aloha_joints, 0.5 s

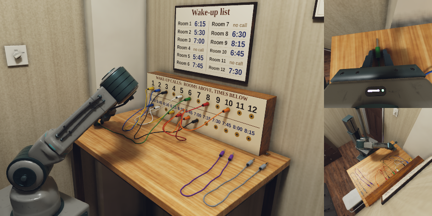R joints 54 47 81 116 -29 29 -36, 541 164 16, 23 60 -76, 93 -35 1, 29. Torso joints 305. Camera -378 -719 497, 83 47 -31, 49 -87 2
[0.935, 0.825, 1.408, 2.030, -0.499, 0.513, -0.621, 0.26, 0.305]

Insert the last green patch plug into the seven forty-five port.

[0.932, 0.828, 1.404, 2.028, -0.501, 0.513, -0.623, 0.00, 0.305]
